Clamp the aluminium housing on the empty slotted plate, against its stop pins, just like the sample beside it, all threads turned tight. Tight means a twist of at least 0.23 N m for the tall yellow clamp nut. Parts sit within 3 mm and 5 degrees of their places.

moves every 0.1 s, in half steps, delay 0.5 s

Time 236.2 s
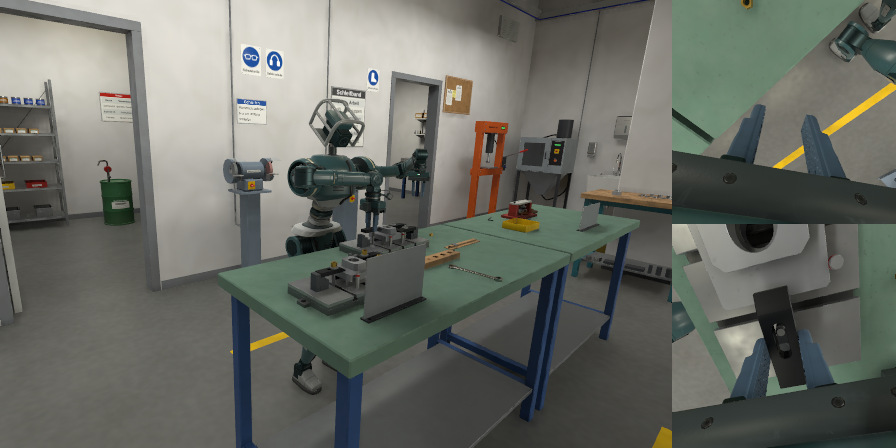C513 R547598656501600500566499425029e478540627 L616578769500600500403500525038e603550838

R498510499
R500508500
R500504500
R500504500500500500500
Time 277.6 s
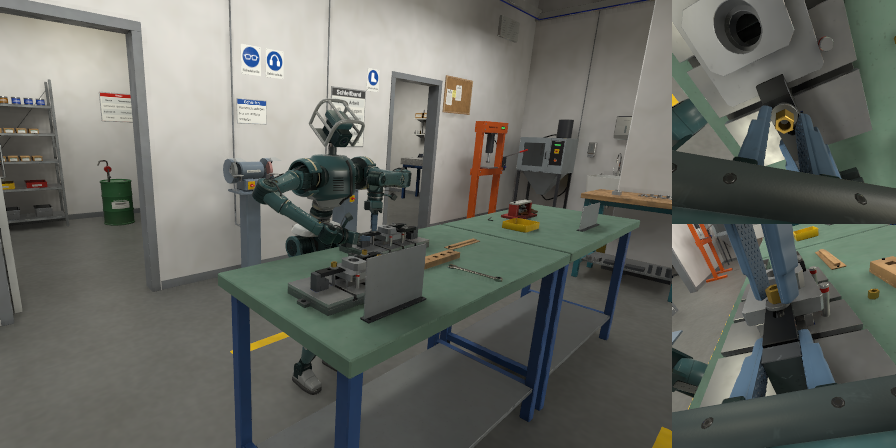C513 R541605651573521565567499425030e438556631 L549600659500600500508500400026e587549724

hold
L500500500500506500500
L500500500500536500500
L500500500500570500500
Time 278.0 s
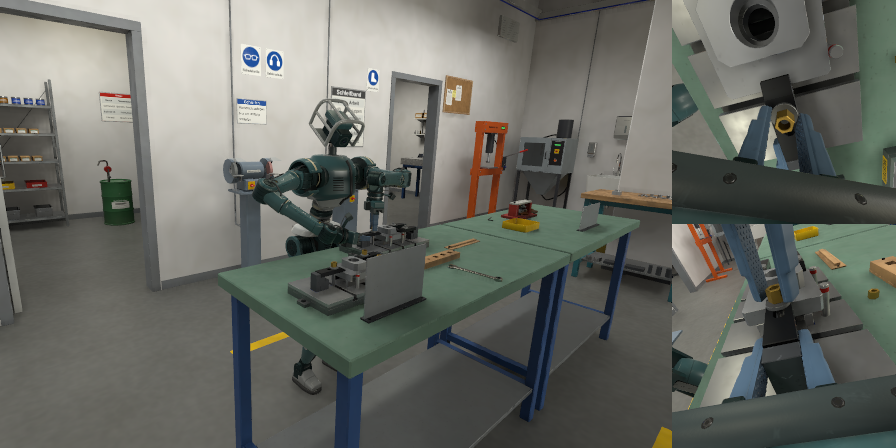C513 R541605651573522565567499425030e438556631 L549600659500600500523500403024e587549724

L500500500500594500500
L500500500500606500500
L500500500500614500500
L500500500500616500500
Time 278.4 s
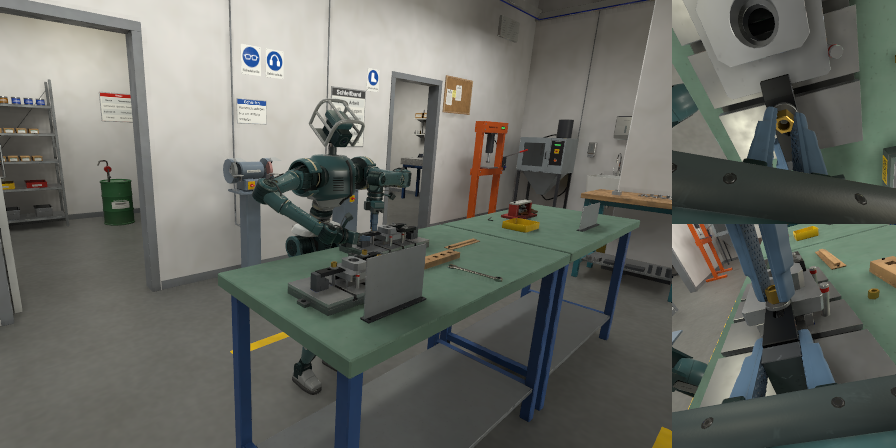C513 R541605651573522565567499425030e438556631 L549600659500600500522500402016e587549724

L500500500500614500500
L500500500500614500500
L500500500500614500500
L500500500500614500500
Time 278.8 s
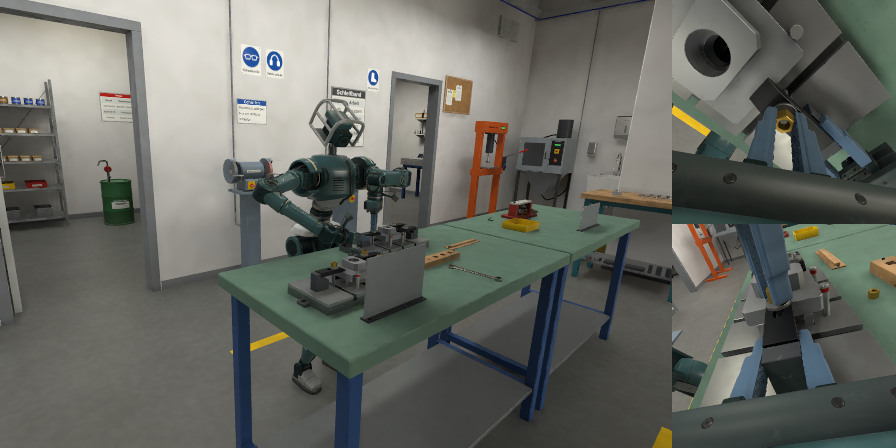C513 R541605651573522565567499425030e438556631 L550600659500600500470500404016e587549724

L500500500502614501500
L500500500502614501500
L500500500500616500500
L500500500500616500500
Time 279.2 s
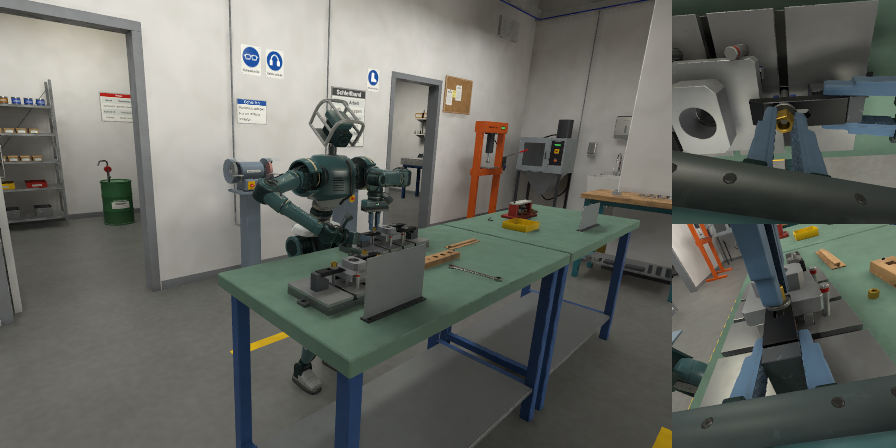C513 R541605651573522565567499425030e438556631 L550600659501600500405500468016e587548724

L500500500502616501500
L500500500502614501500
L502498501500614500500
L502498501500616500500
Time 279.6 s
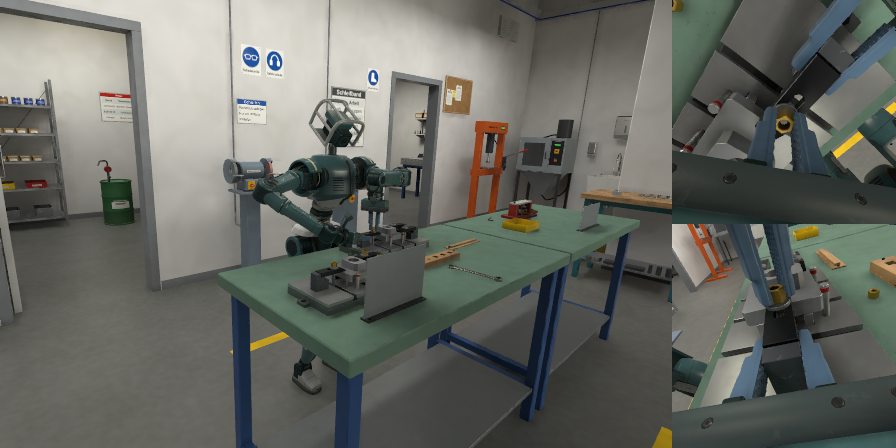C513 R541605651573521565567499425030e438556631 L550600659500600500413500549016e586548724

L502498501501614498500
L500500500501614498500
L502500501501616498500
L502500501501616498500
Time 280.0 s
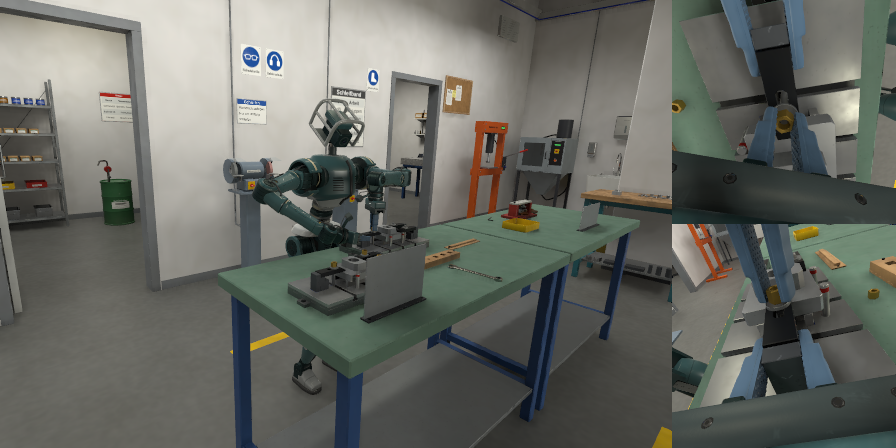C513 R541605651573522565567499425030e438556631 L550600659500600500477500597016e587548724

L502500501501614498500
L502500501501612498500
L502500501501602498500
L502500501501588498500
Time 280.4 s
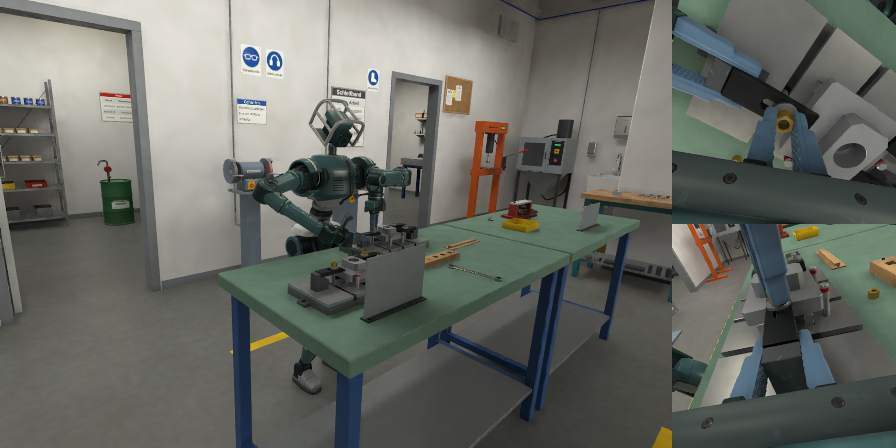C513 R541605651573522565567499425030e438556631 L549600659500600500557500582016e587548724

L502498501501552498500
L502498501500520500500
hold
L500498500501500498500
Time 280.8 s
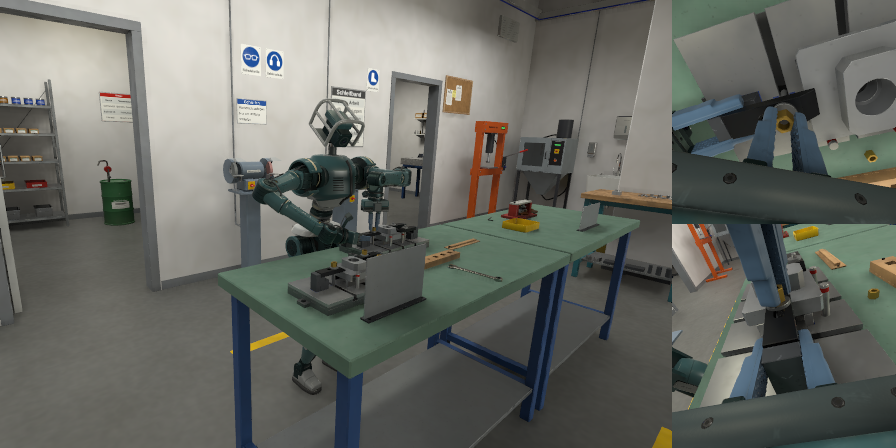C513 R541605651573522565567499425030e438556631 L549600659500600500597500522016e587548725

hold
hold
hold
hold
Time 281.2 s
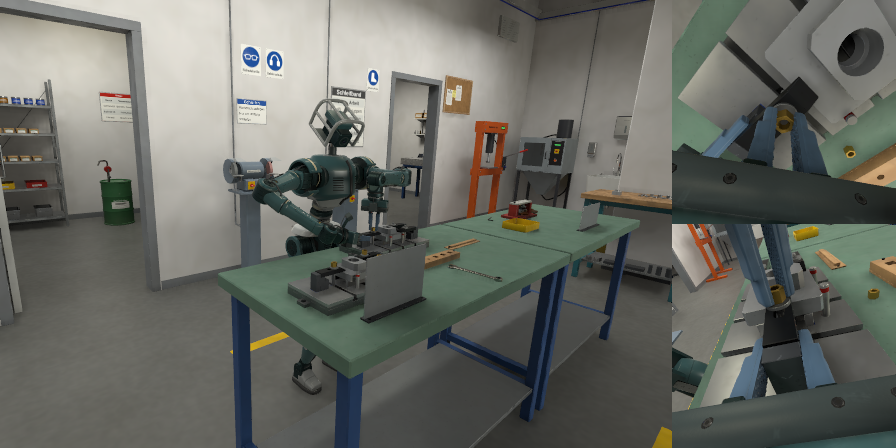C513 R541605651573522565567499425030e438556631 L550600659499600500596500471016e587548725

L502498501
hold
hold
L502498501500500500510
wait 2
L500500500501500498500
L500500500501494498500
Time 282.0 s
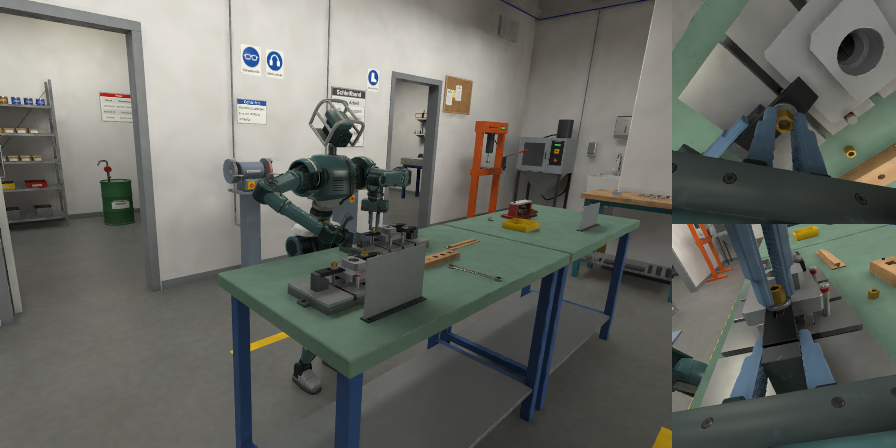C513 R541605651573521565567499425030e438556631 L550600659500600500596500471016e587548725

L500500500500482500500
L500500500500462500500
L500500500500438500500e500508500
L500500500500416500500
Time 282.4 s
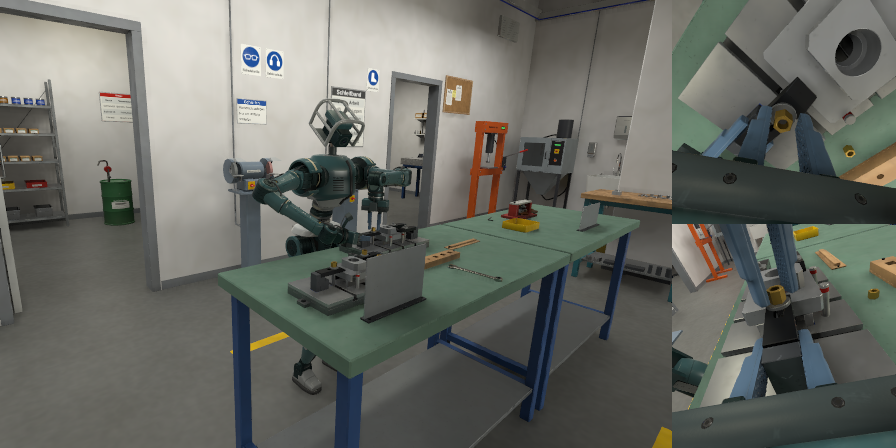C513 R541605651573522565567499425030e438556631 L550600659499600500596500471026e587547725

L499502502500400500500
L500500500500392500500
L500500500500388500500
L500500500500386500500
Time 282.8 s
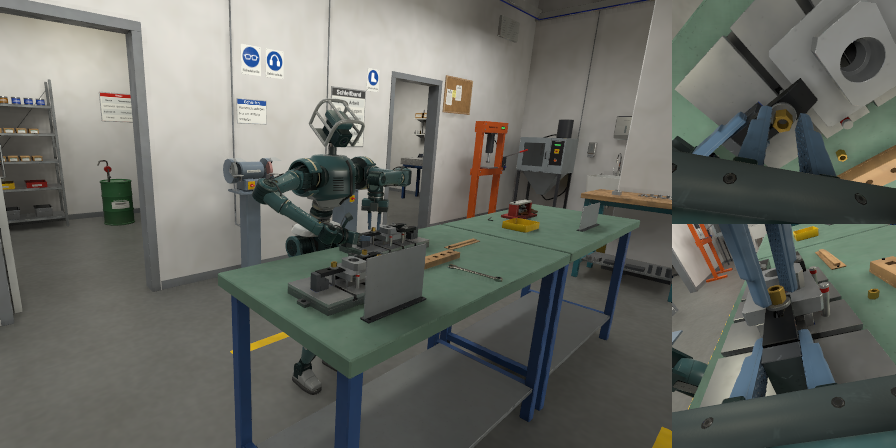C513 R541605651573522565567499425030e438556631 L550600659500600500599500485026e587547725

L500500500500386500500
L500500500500388500500
L500500500500388500500
L500500500498388499500
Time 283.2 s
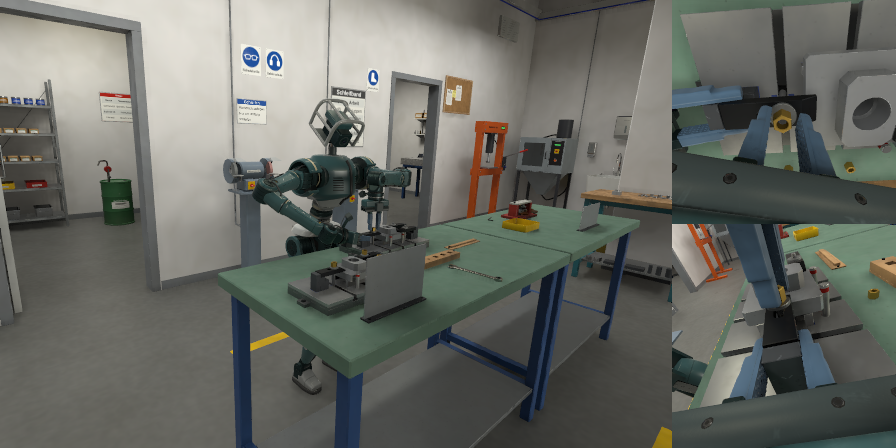C513 R541605651573522565567499425030e438556631 L550600659500600500586500551026e587548724

L500500500498388499500
L500500500499388502500
L500500500499386502500e502506501
L500500500500388500500
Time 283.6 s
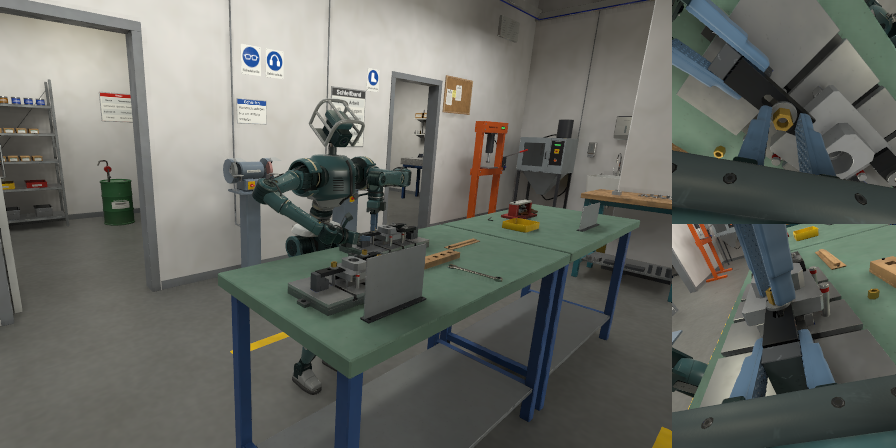C513 R541605651573522565567499425030e438556631 L550600659500600500531500595026e587548724

L500500500500388500500
L500500500500388500500
L502500501500388500500
L500500500500388500500
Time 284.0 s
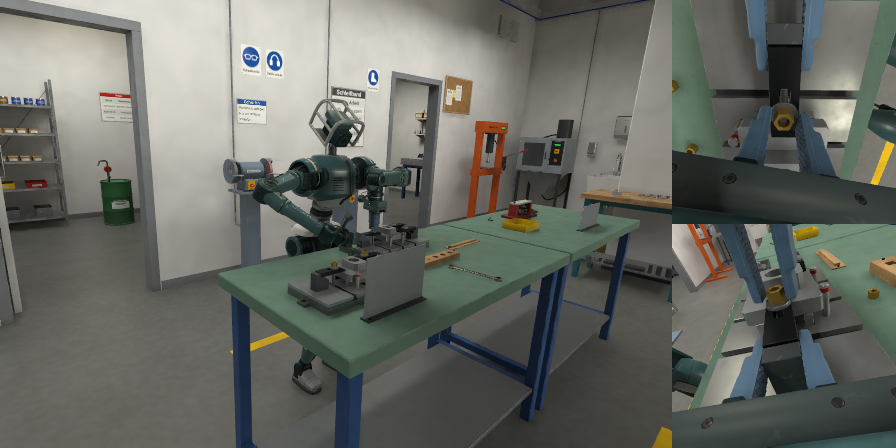C513 R541605651573521565567499425030e438556631 L550600659500600500451500587026e587548724

L500500500500388500500e500506500
L500500500500388500500
L500500500500388500500
L500500500500388500500
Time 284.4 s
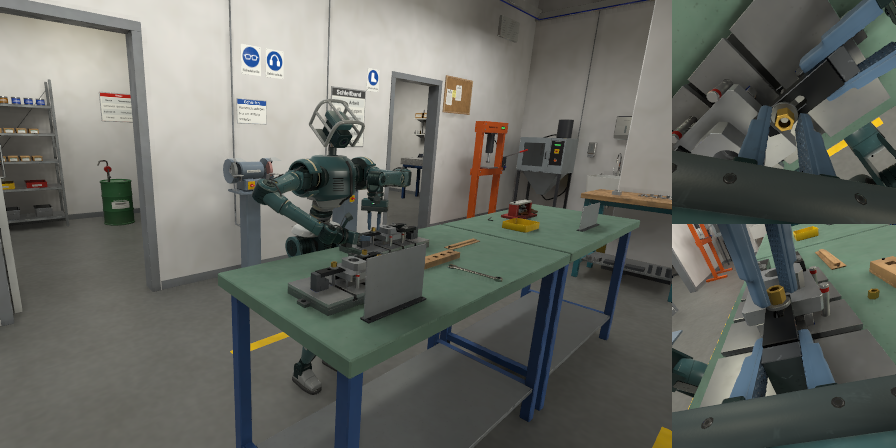C513 R541605651573522565567499425030e438557631 L550600659500600500401500514026e587548724

L500500500500388500500
L500500500500392500500
L500500500500404500500
L500500500500430500500
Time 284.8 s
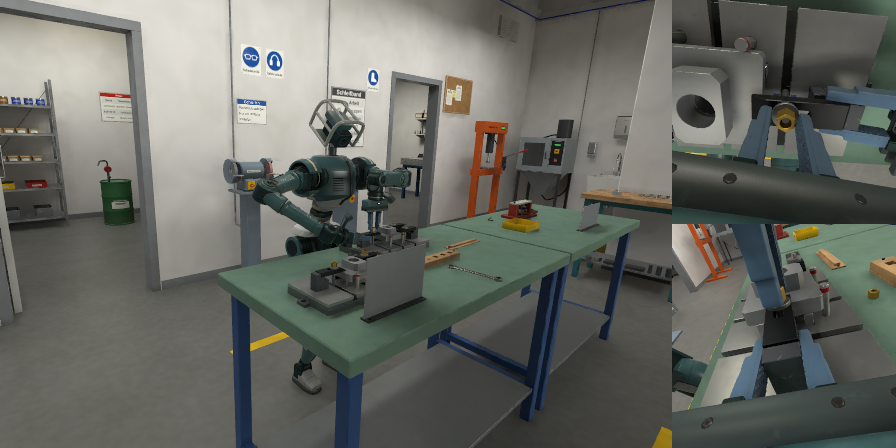C513 R541605651573521565567499425030e438557631 L550600659500600500422500437026e587549724

L500500500500466500500
hold
hold
L500500500500502500474
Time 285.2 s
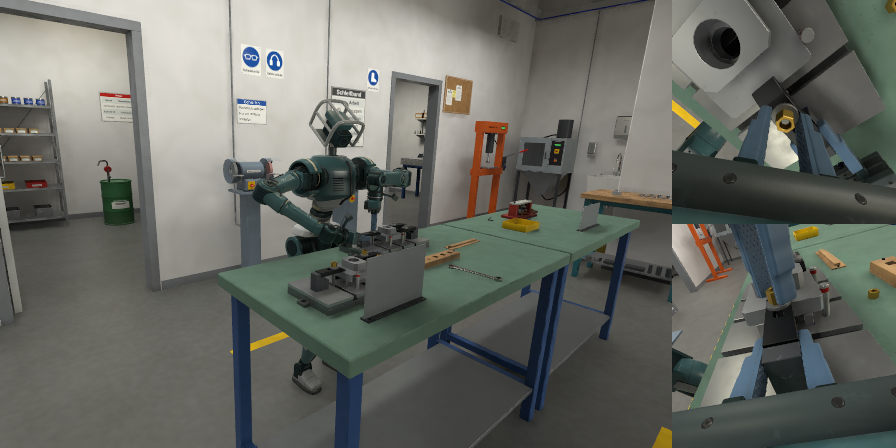C513 R541605651573522565567499425030e438557631 L550600659500600500492500400026e587549724

hold
hold
hold
hold
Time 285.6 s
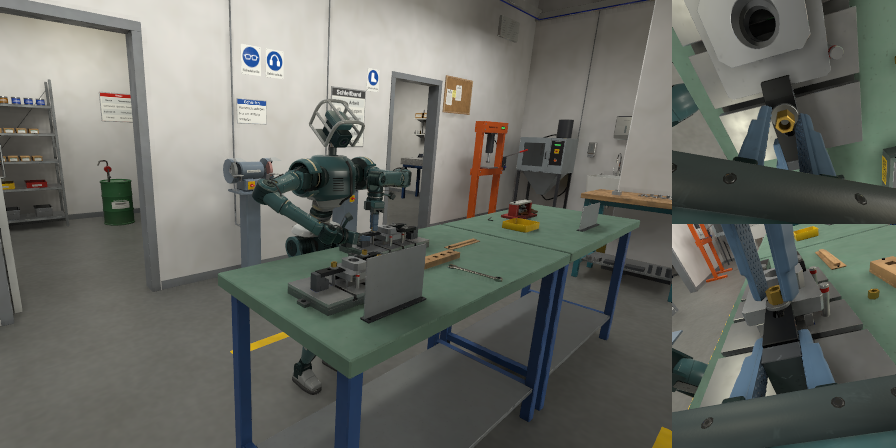C513 R541605651573522565567499425030e438557631 L550600659500600500523500403026e587549724

hold
hold
hold
hold
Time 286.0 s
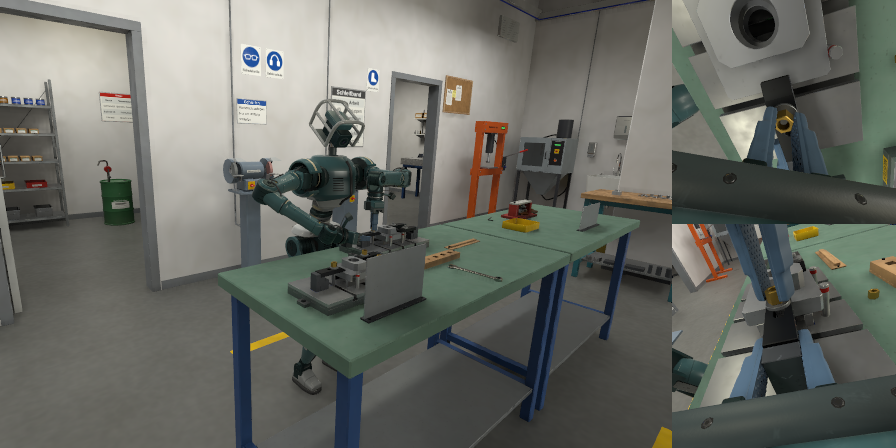C513 R541605651573521565567499425030e438557631 L550600659500600500523500403016e587549724

hold
L500502500
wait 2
L500502500500514500500
L500502500500534500500
L500502500500552500500
L500502500500564500500
L500502500500570500500
L500502500500572500500
L500502500500572500500
L500502500500572500500
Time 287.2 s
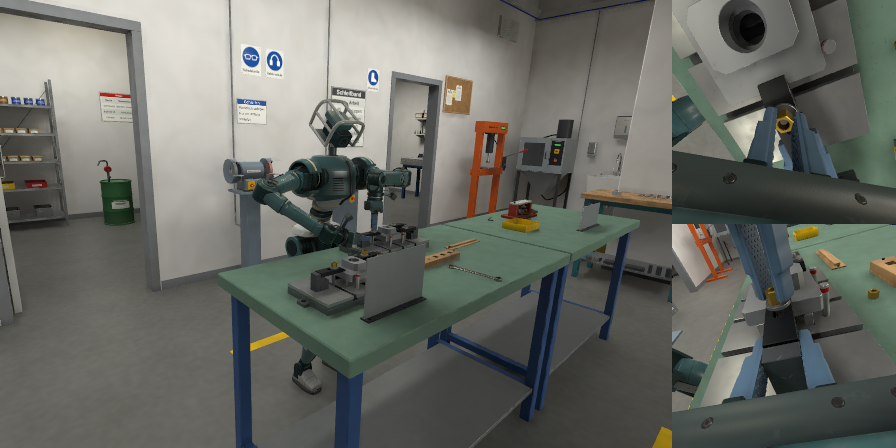C513 R541605651573522565567499425030e438557631 L550600659500600500512500401016e587549724

L500502500500572500500
L500502500500572500500
L500502500500570500500
L500502500500570500500
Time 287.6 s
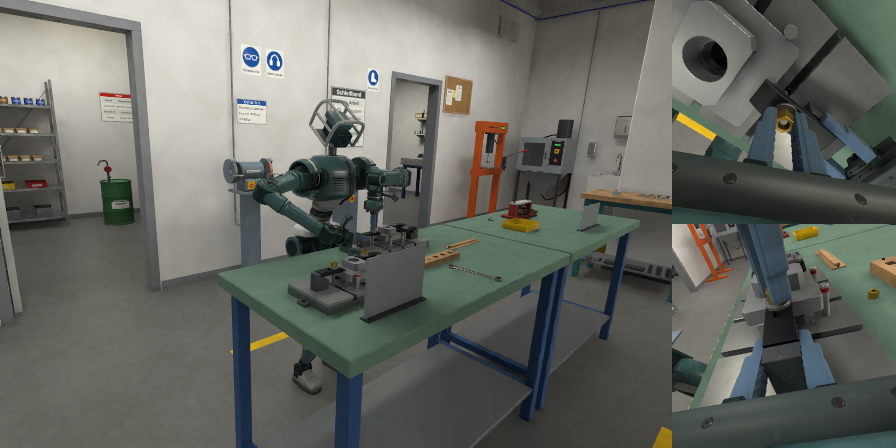C513 R541605651573521565567499425030e438557631 L550600659500600500458500409016e587548724

L502502501502572501500
L502502501502570501500
L502502501500570500500
L501502503500572500500
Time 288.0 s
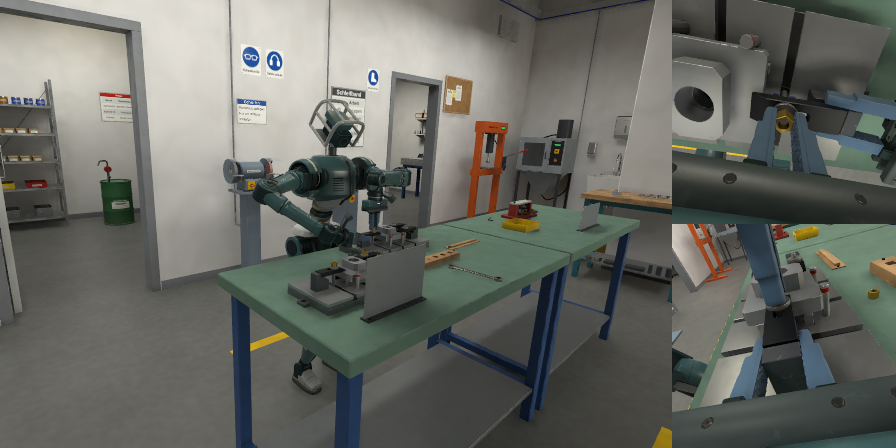C513 R541605651573521565567499425030e438557631 L550600659501600500422500438016e587548724

L502502501500572500500
L502502501501570498500
L502502501503570499500
L502502501503570499500
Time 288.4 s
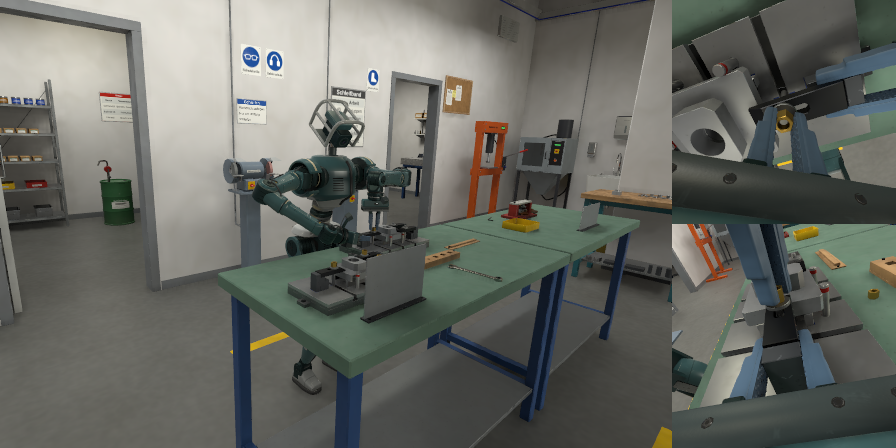C513 R541605651573521565567499425030e438557631 L550600659500600500400500491016e587548724

L502502501500570500500
L502502501500572500500
L503502502503572499500
L503502502501570498500
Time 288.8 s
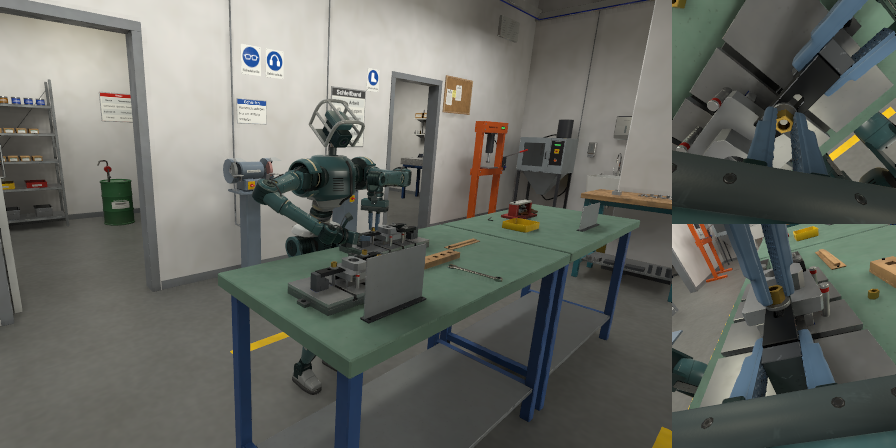C513 R541605651573521565567499425030e438557631 L549600659500600499409500542016e587548725

L504502501500570500500
L504502501502568501500
L504502501501552498500
L504502501501534498500
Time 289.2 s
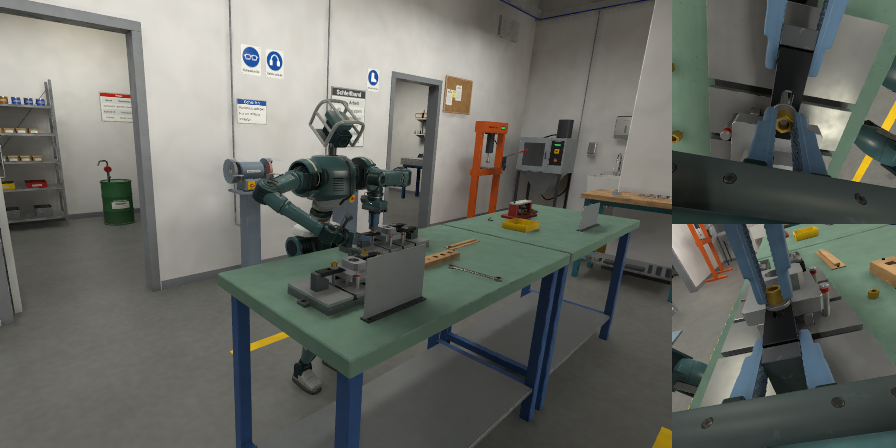C513 R541605651573521565567499425030e438557631 L549600659500600499442500581016e587548725

L504502501500526500500
L504502501500524500500
L504502501501524498500
L504502501500524500500
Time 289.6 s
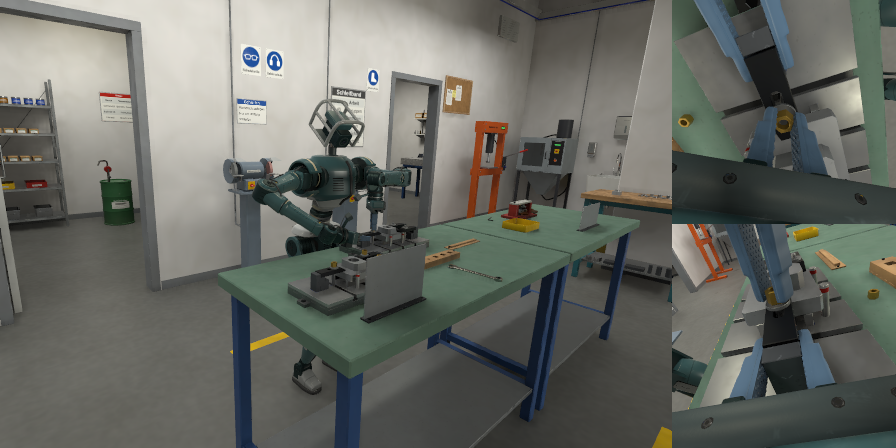C513 R541605651573521565567499425030e438557631 L549600659500600500487500599016e587548725

L500500500500500500500
hold
hold
hold
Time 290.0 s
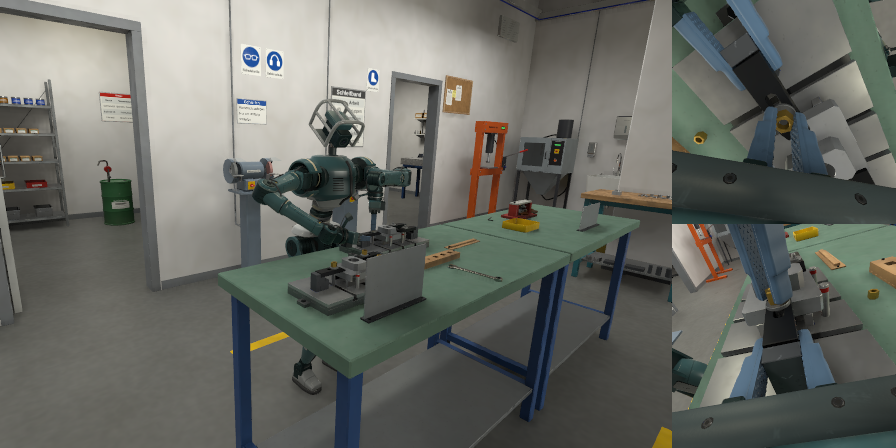C513 R541605651573521565567499425030e438557631 L549600659500600500507500600016e587548725

hold
L500500500500502500500
L500500500500518500500
L500500500500538500500
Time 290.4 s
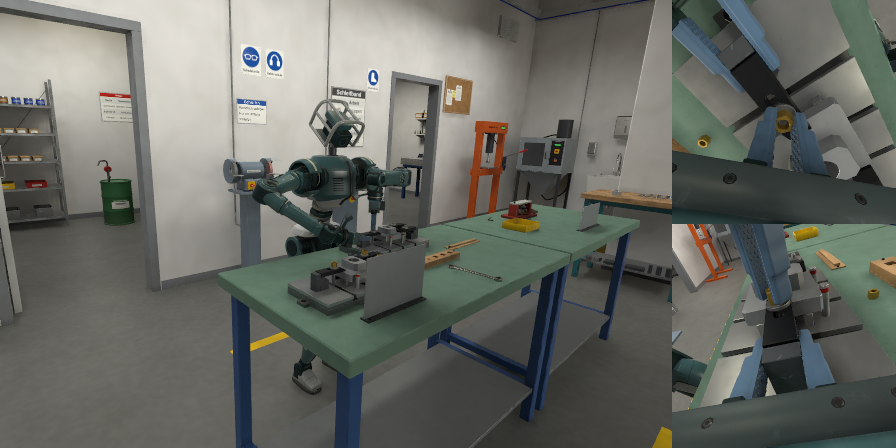C513 R541605651573521565567499425030e438557631 L549600659500600500510500600016e587548724

L500500500500548500500
L500500500500550500500
L500500500500550500500
L500500500500550500500
L500500500500550500500
L500500500500548500500
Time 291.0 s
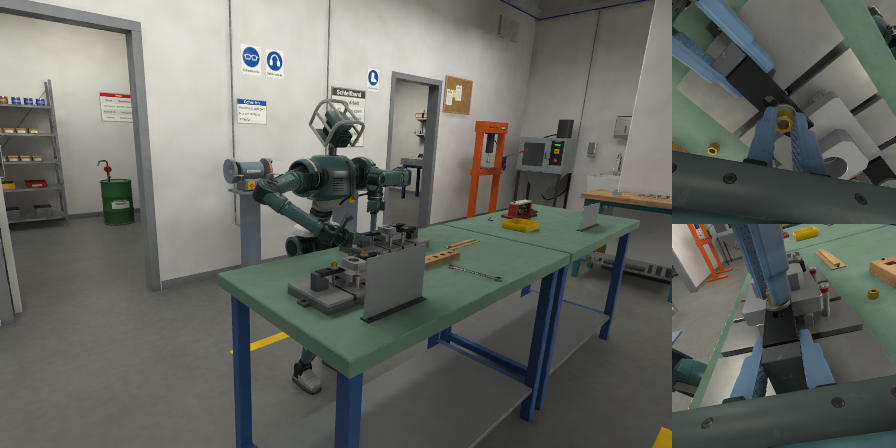C513 R541605651573521565567499425030e438557631 L549600659500600500527500596016e587548724

L500500500500538500500
L500500500500526500500
L500500500500514500500
hold
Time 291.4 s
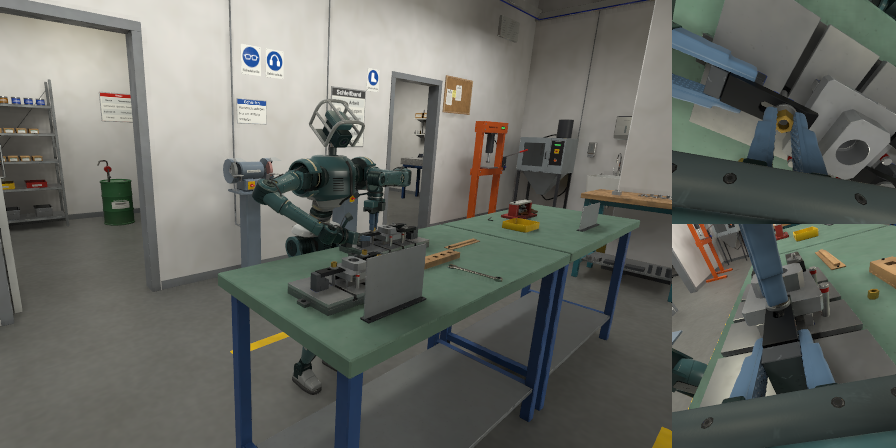C513 R541605651573521565567499425030e438557631 L549600660500600500559500581016e587548724

hold
L501500498500518500500
L501500498500536500500
L500500500498542499500
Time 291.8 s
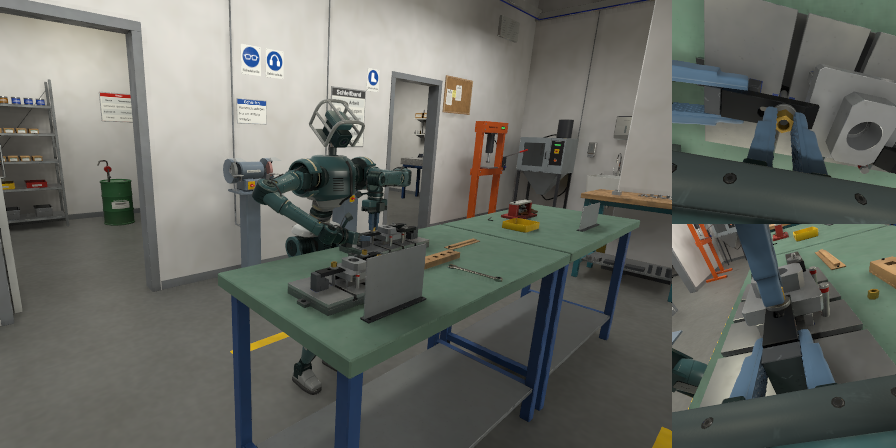C513 R541605651573521565567499425030e438557631 L549600660500600500576500565016e587548725

L500500500498542499500
L500500500500544500500
L498500499500542500500
L498500499500534500500
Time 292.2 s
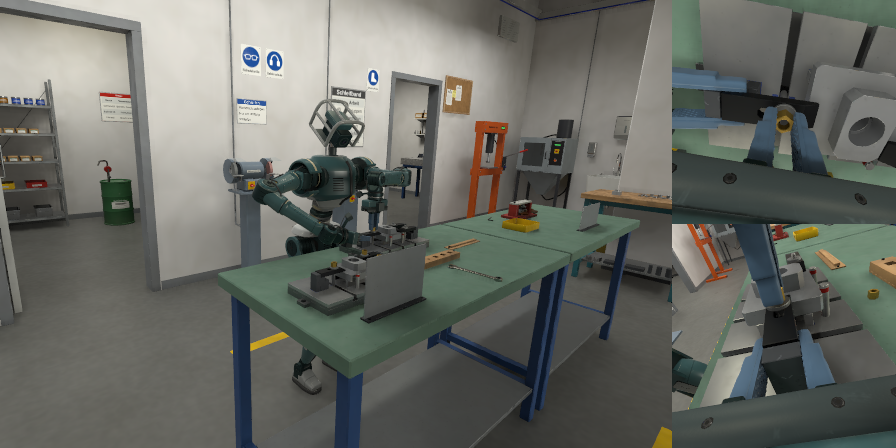C513 R541605651573521565567499425030e438557631 L549600660500600500581500558016e587548724

L498500499500526500500
hold
L498500499500506500500
hold
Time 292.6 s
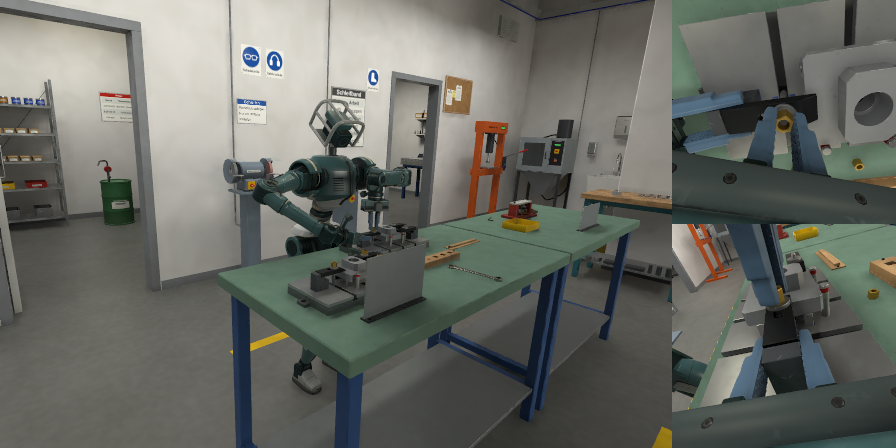C513 R541605651573521565567499425030e438557631 L549600660500600500595500531016e587548725

hold
R500500500500500500516 L498500499500502500512
hold
hold
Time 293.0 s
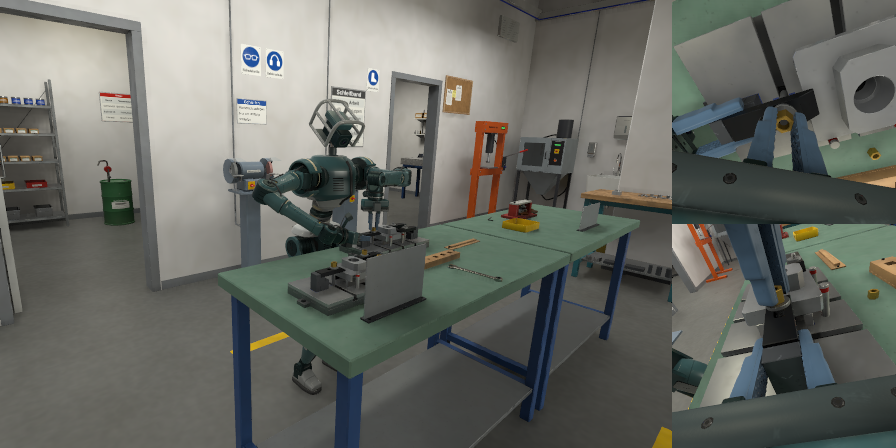C513 R541605651573521565567499425030e438557631 L549600660500600500598500518016e587548725

hold
hold
hold
R500476500 L502474501
R503450499 L502448504499498502500
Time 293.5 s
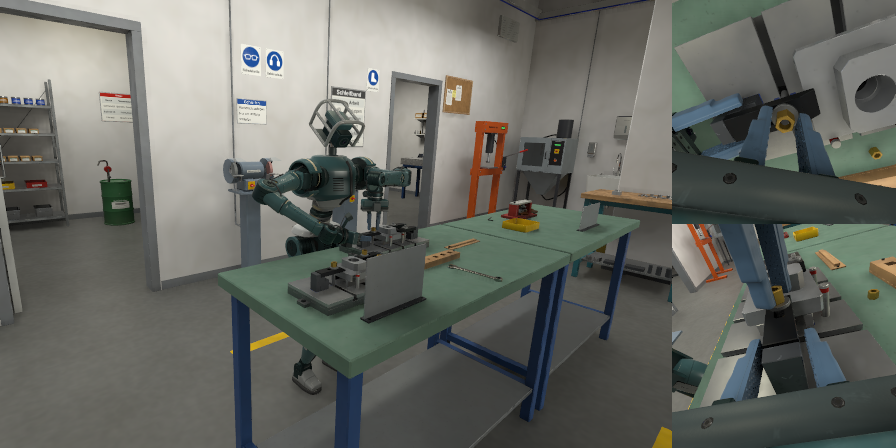C513 R541605651573521565567499425045e438557631 L549600659500600500598500517028e587548724

R508432496490498501500 L508436513494488506500
R514432493479496503490 L517444521488474514520
R528456487466492504500 L530468531486460522500
R538486482453488505500 L536492540484450528500
R544506476448486506500 L538504544485446533500
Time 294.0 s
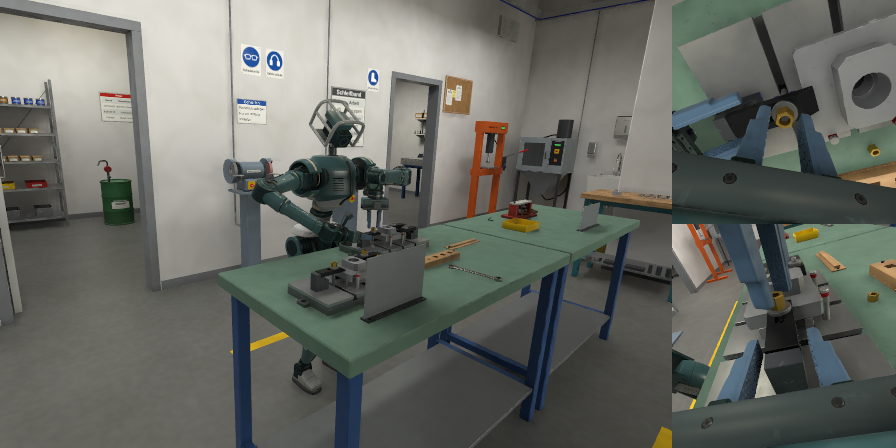C513 R542602651573521565567499425046e437556632 L549596659500600500599500517028e587547724

R544512476447484508500e560466482 L538506544486446536500
R543512475448480509500e569460483 L538506544489448538500
R543510475448476509500e573456488 L538506544491448542500
R542512473449474512500e578462491 L538506544495450544500
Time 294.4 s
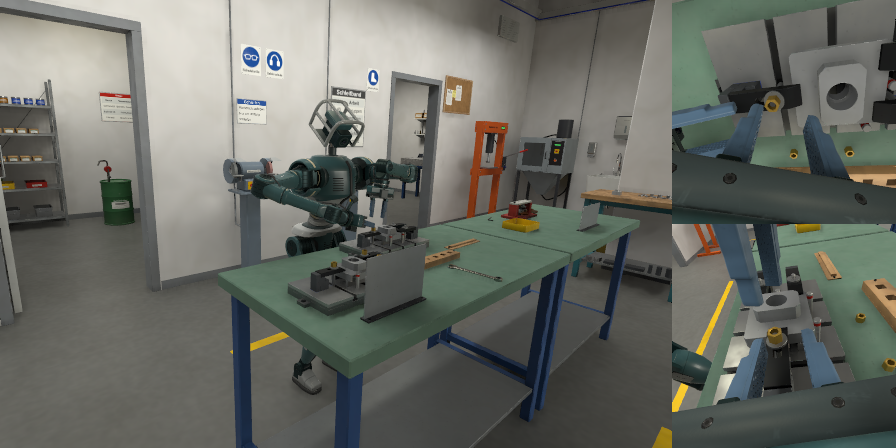C513 R546591649570535563570487430036e436552632 L554587665489599490592514538047e595544732

R541512474451474513500e579460497 L538504544496452546500
R541508474452472514500 L538502544500454548500
R539510473456470516500 L539504547501458549500
R539508473457468517500 L540504545505460551500
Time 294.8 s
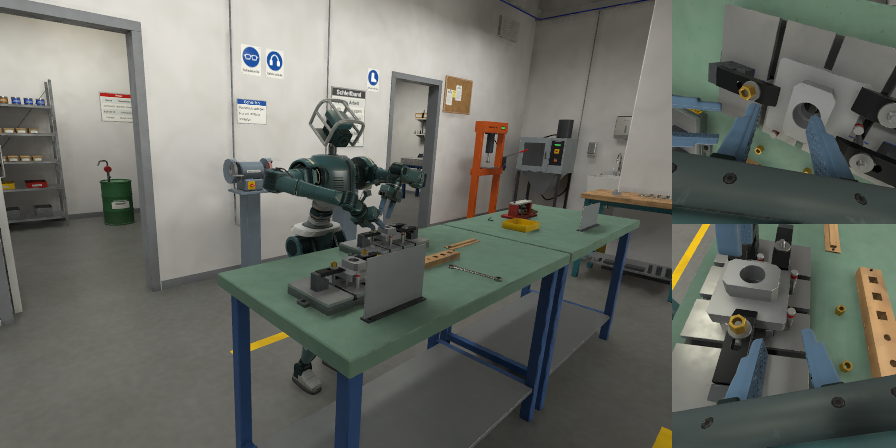C513 R555593644559562553580468448036e448545628 L562588674470592473563540567048e611553751

R539508473458466520500 L540504545505462554500
R540506471460464521500 L537502546507464555500
R539508473463464524500 L539500547509466556500
R538522475465464525500 L539500547510470557500
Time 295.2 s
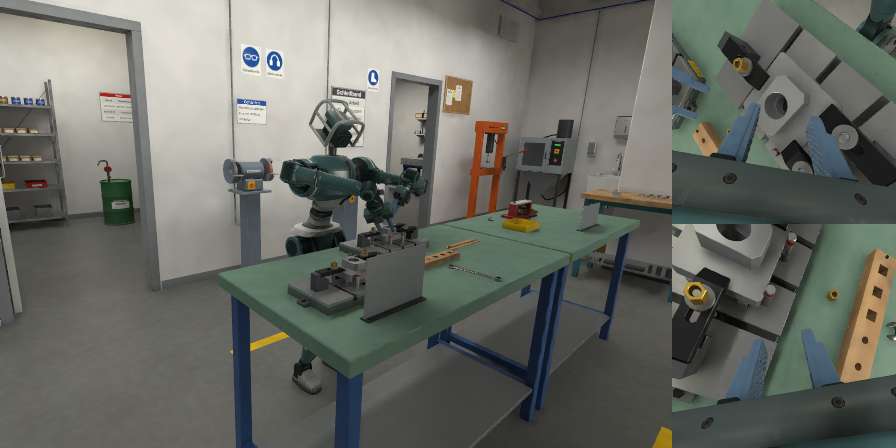C513 R564595638541583537591464478036e465536626 L570589683453578458519555581048e618563773

R535540475470466523500 L541500546511474560500
R528568480478474519500e575526532 L541500546513478561500
R518588488487484513500e557538523 L540504545514480559500
R507584493493492507500 L536522540513484554500
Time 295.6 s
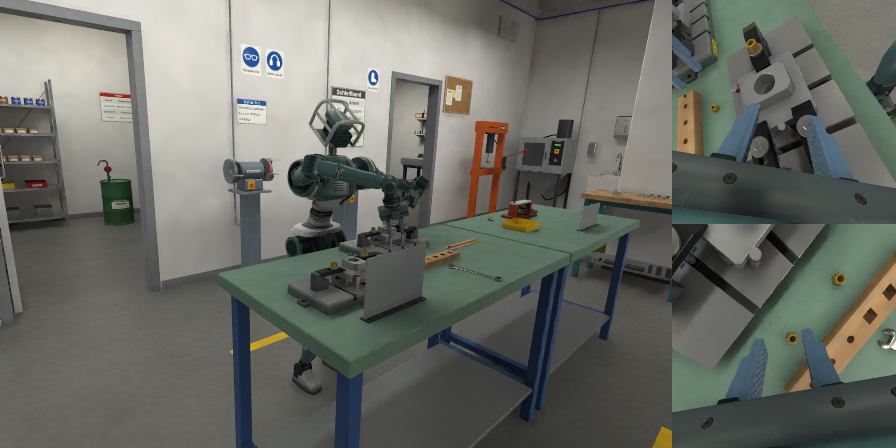C513 R572596632520596518597478512036e485531630 L578589693439559446475549583048e618571793

R502562497 L528542533510490543500
R500534500498500499500 L517554518507496526500
L507554507502498511500
R500500500 L502536501
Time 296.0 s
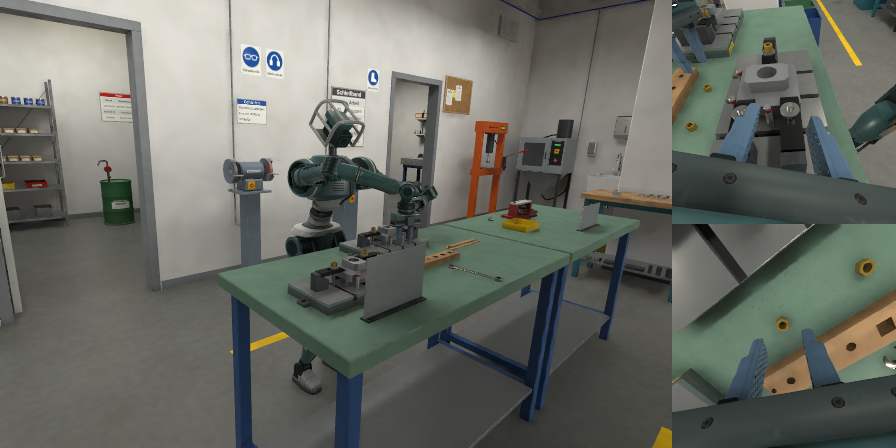C513 R578604628503600503594496534036e504533637 L586589702431539439445527579048e614575809

L500512500500500500500
hold
L498500499
hold
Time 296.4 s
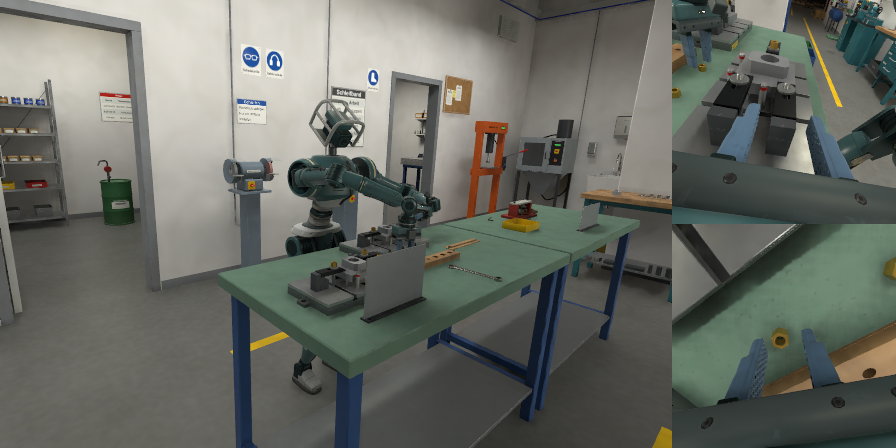C513 R579618627499600499593501537036e509540638 L593598709427521435434500575048e610580815

hold
R497504498500504500500
R493508496500508500500
R493518496500508500500
R498526499
R500520500
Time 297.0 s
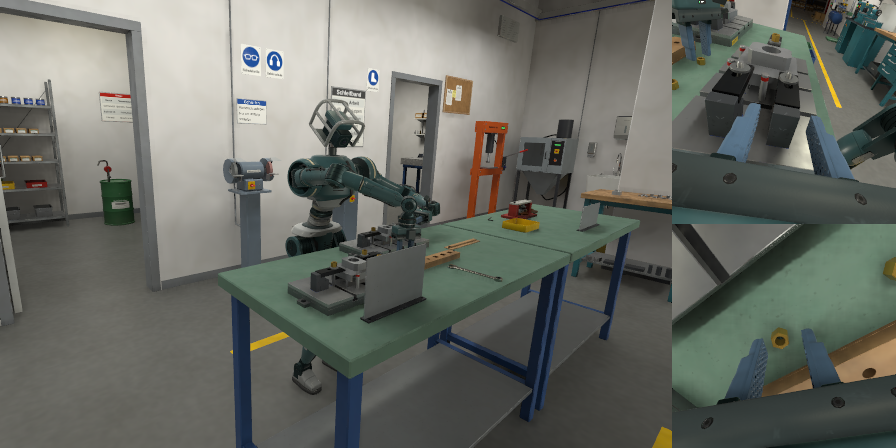C513 R579618627500600499593501537036e509539638 L593601709427521435434500575048e609581815

hold
hold
R500500500500500500464
hold
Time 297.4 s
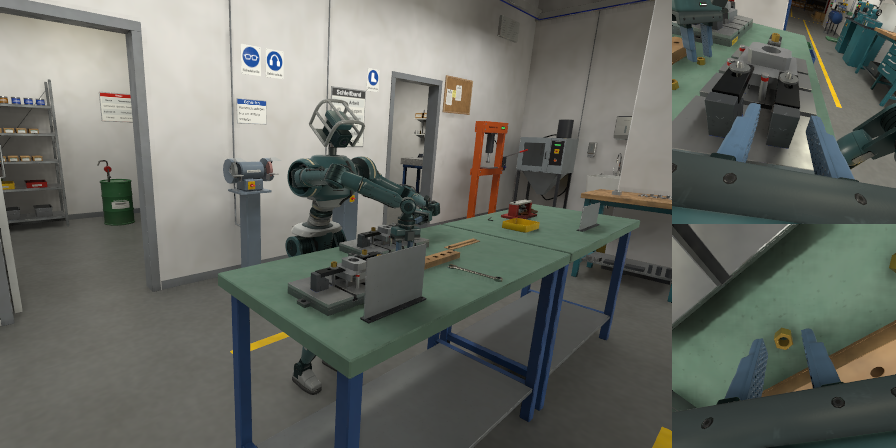C513 R578620626500600499594501533036e508540638 L593601709427521435434500575048e609581815

hold
hold
hold
hold
